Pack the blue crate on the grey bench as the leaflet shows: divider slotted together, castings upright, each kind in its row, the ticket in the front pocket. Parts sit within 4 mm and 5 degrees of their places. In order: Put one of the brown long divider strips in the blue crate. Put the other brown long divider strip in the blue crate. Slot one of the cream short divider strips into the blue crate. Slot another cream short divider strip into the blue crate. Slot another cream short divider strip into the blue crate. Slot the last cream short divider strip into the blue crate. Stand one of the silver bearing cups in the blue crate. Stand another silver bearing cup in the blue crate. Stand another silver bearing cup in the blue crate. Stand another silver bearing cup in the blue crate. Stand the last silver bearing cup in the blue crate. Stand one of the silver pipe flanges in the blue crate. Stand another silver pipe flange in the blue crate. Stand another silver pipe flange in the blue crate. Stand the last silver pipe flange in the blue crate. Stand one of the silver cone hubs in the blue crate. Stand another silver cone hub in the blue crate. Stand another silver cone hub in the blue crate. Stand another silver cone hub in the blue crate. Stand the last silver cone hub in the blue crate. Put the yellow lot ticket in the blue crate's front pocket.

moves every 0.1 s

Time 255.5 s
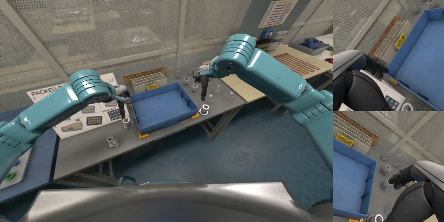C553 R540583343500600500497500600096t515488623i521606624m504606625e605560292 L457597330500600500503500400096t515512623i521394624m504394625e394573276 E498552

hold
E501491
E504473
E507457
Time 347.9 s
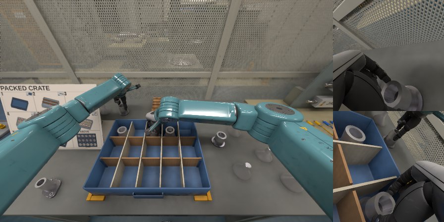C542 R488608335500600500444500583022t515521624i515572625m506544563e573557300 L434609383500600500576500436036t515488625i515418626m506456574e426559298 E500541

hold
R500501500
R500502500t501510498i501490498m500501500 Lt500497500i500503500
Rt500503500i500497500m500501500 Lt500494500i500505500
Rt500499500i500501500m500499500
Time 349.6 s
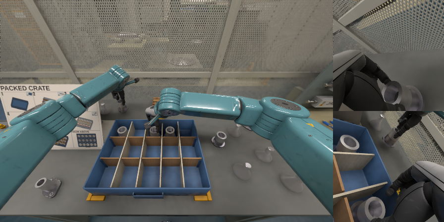C542 R488600335500600500444500583031t515515624i515579626m506544574e575552300 L434601383500600500577500436022t515479625i516429625m506456569e425554299 E500541

R526469498500501500500 L507453489500502500500
R541482496e539489492 L516464479500504500500m500500497
R552493495500501500500e549494486 L525480466500506500500e478499493
R558498495499502500500e552498479 L532492456499507500500e478505491
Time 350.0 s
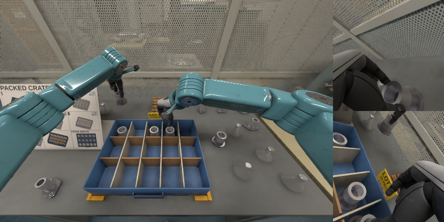C542 R504588334500600501445499584031t515515624i515579626m506543574e590547297 L440582374500600501573501431022t515479625i515429626m506456566e418549297 E500541

R559500494499502500500e552500474 L535499450499508500500m500499497e483510492
R559501494e550500470 L536500449499508499500e487505494
R559500495500501500500e547499466 L536500449499508499500e490492497
R560500495499502500500 L536499451499508500500e493479499
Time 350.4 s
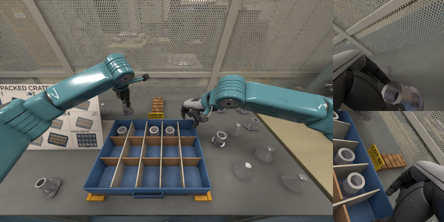C542 R530588331499600501447499585031t515515624i515579626m506543574e612547284 L455582353500600501564501423023t515479625i515429626m506455563e411551295 E500541

R560500494499502499500 L533500454499508500500e498474501
R559501494 L528502460499506500500e502475502
R558501495500502500500 L519507473498504500500e504482502
R555503495 L511510485e503489501
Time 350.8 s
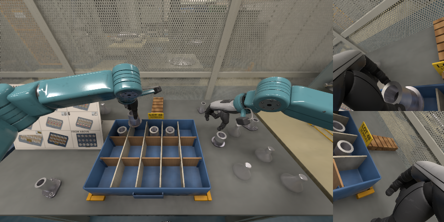C542 R556589329500600500449499586031t515515624i515579626m506543574e628546265 L467583336500600501556501417023t515479625i515429626m506455563e411541295 E500541

R539513496 L505508494499501499500e501494500
R522524498 L501503498
R509527500
R503524500
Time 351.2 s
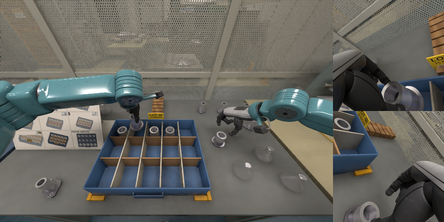C542 R568597328500600500450500587031t515515624i515579626m506543574e632547256 L468585335500600500556500417023t515479625i515429626m506455563e411540295 E500541

R500514499
R500505500
hold
hold
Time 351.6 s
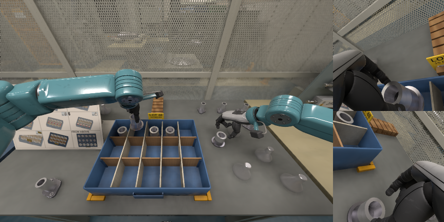C542 R568601328500600500450500587031t515515624i515579626m506543574e632549256 L468585335501600500556500417023t515479625i515429626m506455563e411540295 E500541

R500509500t500497500i500502500 L501511500e502500501
R500518500499501500500t500496500i500503500 L501523500499500501500e502501501
R500520500 L500529501e502506501
R500516500 L500530500e502512501
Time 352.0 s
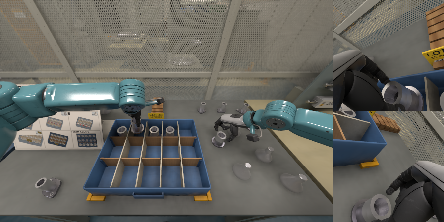C542 R568607328500600499451501587035t515512624i515581626m506543574e632550257 L468593335500600499556500417023t515479625i515429626m506455563e412541296 E500541

R500509500 L500531499e500516500
L500529500e501515500
L500524500e501512500
L500517500e501509500
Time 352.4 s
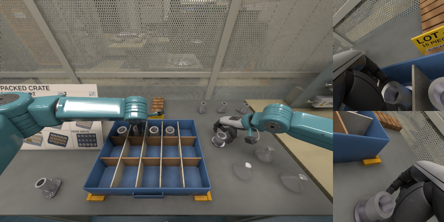C542 R568609328500600499451501587036t515512624i515581626m506543574e632551257 L468606335500600499556499417023t515479625i515429626m506455563e413547296 E500541

L500508500t500485497e501503500
L500502499
R500500500
L500500500
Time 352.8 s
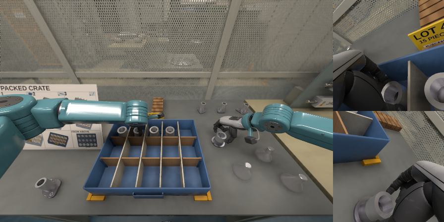C542 R568609328500600499451500587036t515512624i515581626m506543574e632551257 L468608335500600499556500417023t515479624i515429626m506455563e413548296 E500541

hold
hold
Rt500506500i500495500 L500501500t500493499i501508499
Lt501500500i500501500
Ri500495500 Lt500501500i500499500
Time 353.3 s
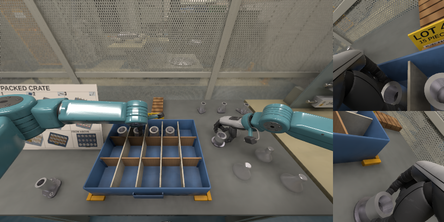C542 R568609328500600499451500587030t515516624i515578626m506543574e632551257 L468608335500600499556500417024t515480625i515428626m506455563e413548296 E500541

Rt500504500i500494500 Lt500501500i500498500
Rt500504500i500494500 Lt500502500i500498500
Ri500494500 Lt500503500i500498500
Rt500499500i500498500 Lt500505500i500495500m500501504
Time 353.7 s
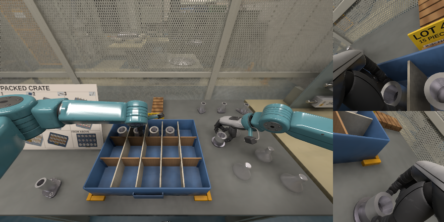C542 R568609328500600499451500587024t515519625i515573626m506543574e632551257 L468608335500600499556500417028t515483625i515425626m506455563e413548296 E500541

Rt501504499i501494499m500500499 Lt500503500m500501506
Rt501510498i501489497m500500497 Lm500500506
Rt501514498i502486497 Lt501500500m500500506
R500492500m500500497 L500491500m500500505
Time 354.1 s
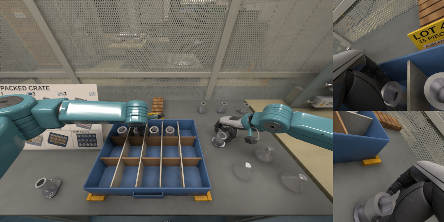C542 R568609328500600499451501587023t515520624i515571625m506543572e632551257 L468608335500600499556500417032t515485625i515422626m506456571e413548296 E500541

R500479500t501514498m500500497 L500475500m500501504
R500464500i501487497m500500497 L497462498
R499452500m500500497 L490456496500501500500
R493451501 L477462492500502500500m500500501
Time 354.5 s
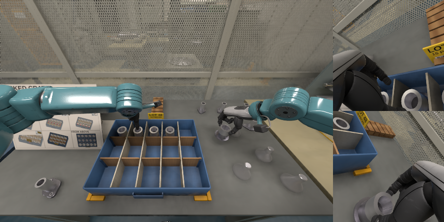C542 R567592328500600500451500587022t515520624i515572625m506544568e632547257 L465592334500600500555500416031t515485625i515422626m506457574e410542295 E500541

R484458502500499499500m500500497 L460475486500504500500e458484475
R471471505500498499500 L447487482500506500500e447491463
R456484507500497500500m500500497e480494536 L441493479500507500500e443497451
R447494509500497500500e472497542 L440496479500507500500
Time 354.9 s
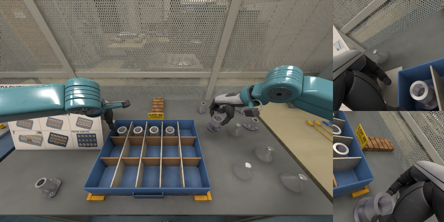C542 R556582330500600499448501586022t516520624i515572625m506544565e627544267 L446586327500600501548500412031t515485625i515422626m506457574e389537280 E500541

R444498509501497500500e466499543 L442496480500506500500
R446500509501498500500m500501499e465500539 L448496482500506500500
R452500508501498500500e466499533 L457497485500505500500
R463503506501498500500 L472498490
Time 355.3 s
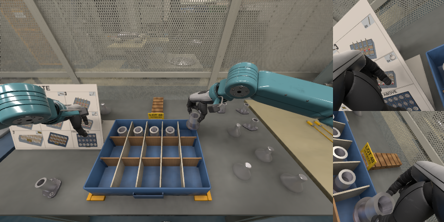C542 R533582334501600500445500584023t516520624i515572625m506544563e612544284 L424585319500600501540501408031t515485625i515422626m506457574e372539255 E500541

R478508503 L488499495499501500500
R491509501
hold
hold
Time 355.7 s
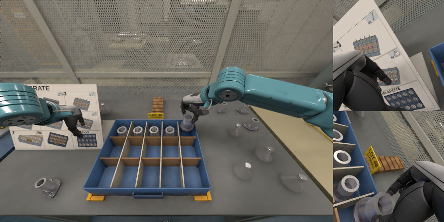C542 R527585334501600501445500583023t516520624i515572625m506545563e608545287 L420585318500600500539500408031t515485625i515422626m506457574e371539251 E500541

R500499500500499500500
hold
hold
R500515501500500501500
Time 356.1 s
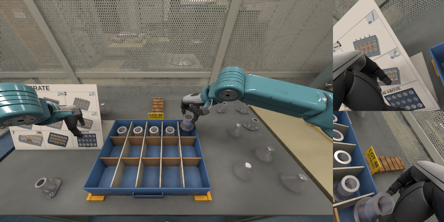C542 R527586335501600501444500583023t516520624i515572625m506545563e608545287 L420585318500600500539500408031t515485625i515422626m506457574e371539251 E500541

R500532501499501501500
R501541501
R500539500
R500534499
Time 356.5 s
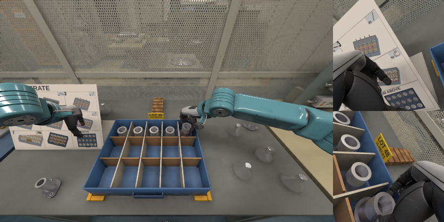C542 R527601335500600499445501583023t516520624i515572625m506545563e608553286 L420585318500600500539500408031t515485625i515422626m506457574e371539251 E500541

R500525499e500510498
R500514500
Rt500513497m500501499
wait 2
Rt499510498i501490498
Rt500503500i501497500
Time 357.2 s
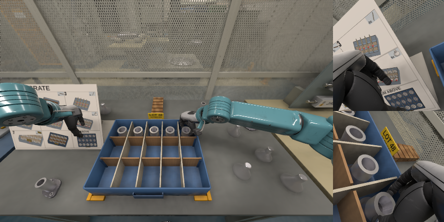C542 R527608335500600500445500583025t515519624i515573626m506546562e608556286 L420585318500600500539500408031t515485625i515422626m506457574e371539251 E500541

Rt500499500i500501500
Rt500499500i500501500
R500500500t500498500i500502500
R500497500t500498500i500502500
R500485500t500496500i500505500m500499502
R501472500t500497500i500504500m500498506
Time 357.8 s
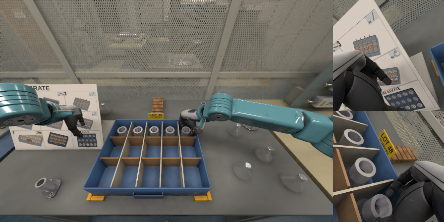C542 R527603335500600500445500583030t515516624i515577626m506545564e608555286 L420585318500600500539500408031t515485625i515422626m506457574e371539251 E500541

R505462501500499500500m500498507
R512460502m500499507
R527470505500498500500m500500506
R542483508500496500500e526489478
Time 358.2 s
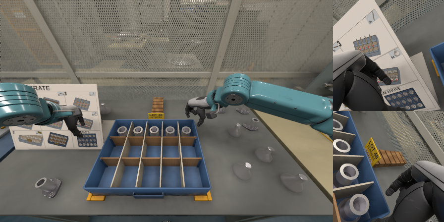C542 R535589336500600500442500582031t515515624i515578626m506543572e612548284 L421585318500600500539500408031t515485625i515422626m506457574e371539251 E500541

R554493510500496500500t500501500e529493472
R559498511500496500500m500500501e528497470
R560501511500495500500e523499472
R560500512500495500500
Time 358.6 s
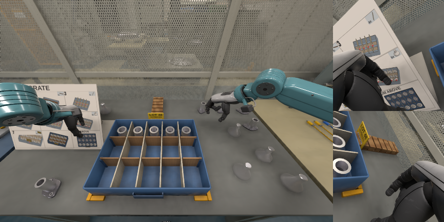C542 R560588341500600500437500577030t515515624i515578626m506543574e624546271 L420584318500600500539500408031t515485625i515422626m506457574e371540251 E500541

R560500511500495500500
R560501511500495500500
R560501511500495500500
R560500511500495499500
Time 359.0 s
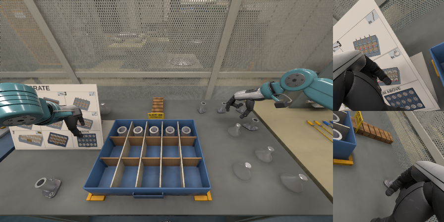C542 R583588345499600500432499573030t515515624i515578626m506543574e629547263 L420585318500600500539500408031t515485625i515422626m506457574e371539251 E500541

R560500511500495499500
R559500511500495499500e497499505
R559501511501495499500e494497511
R556503511501496499500
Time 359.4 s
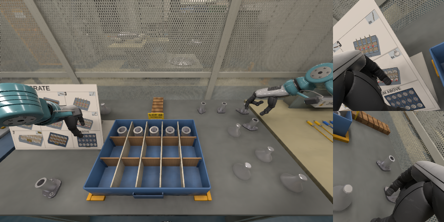C542 R612589350499600500426499567030t515515624i515578626m506543574e628547265 L420585318500600500539500408031t515485625i515422626m506457574e371539251 E500541

R542512508500497499500
R525523505500498499500
R512527503
R504524501
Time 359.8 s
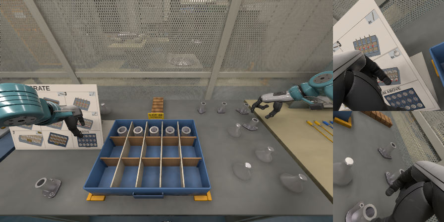C542 R622598352499600500424499565030t515515624i515578626m506543574e623550271 L420585318500600500539500408031t515485625i515422626m506457574e371539251 E500541

R501514500
hold
R499500500
hold
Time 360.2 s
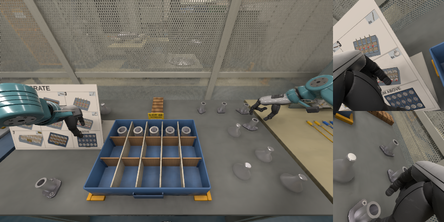C542 R622600352500600500424499566030t515515624i515578626m506543574e623551271 L420585318500600500539500408031t515485625i515422626m506457574e371539251 E500541

hold
Rt500503500i500497500
Ri500496500
Rt500508499i501492499m500500498
Rt500501500i500498500m500500501
R500502500i500501500m500500501
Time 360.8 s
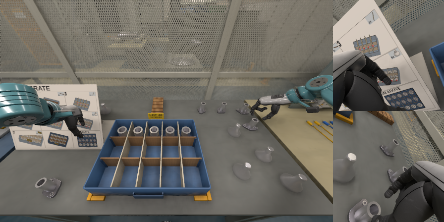C542 R622600352500600500425500566022t515521624i516572625m506543573e623551271 L420585318500600500539500408031t515485625i515422626m506457574e371539251 E500541

R500510500
R500519500t500499500
R500520500
R500516500500499499500
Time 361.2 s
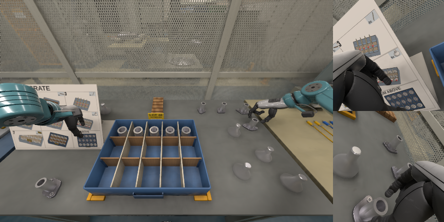C542 R622605352500600500425500566025t515519624i515575625m506543574e623554271 L420585318500600500539500408031t515485625i515422626m506457574e371539251 E500541

R500509500
R500503500500500500500
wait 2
Rt500503500i500497500
Rt500505500i500495500
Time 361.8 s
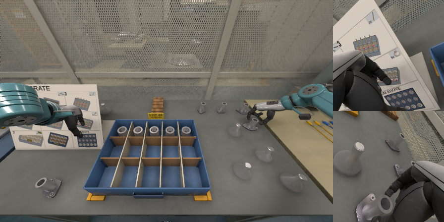C542 R622609352500600500424500565025t515519624i515575625m506543574e622555272 L420585318500600500539500408031t515485625i515422626m506457574e371539251 E500541

hold
Rt500504500i500495500
Rt500504500i500495500
Ri500495500
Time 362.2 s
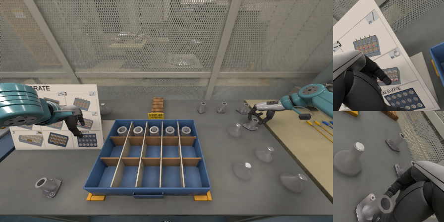C542 R622609352500600500424500565016t515525624i515568625m506543574e622555272 L420585318500600500539500408031t515485625i515422626m506457574e371539251 E500541

Rt500504500i500495500
Rt500504500i499500500
Rt500502499i500496499
Rt500507498i501491497m500500498
Rt501511497i502486496m500500497
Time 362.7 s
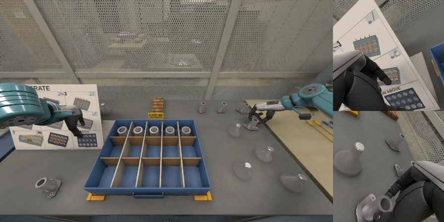C542 R622609352500600500424500565013t515526624i515566625m506543574e622555272 L420585318500600500539500408031t515485625i515422626m506457574e371539251 E500541

Rt501512497m500500497
R500497500t501512497m500500497
R500484500t501513497m500500497
R500468500m500500497
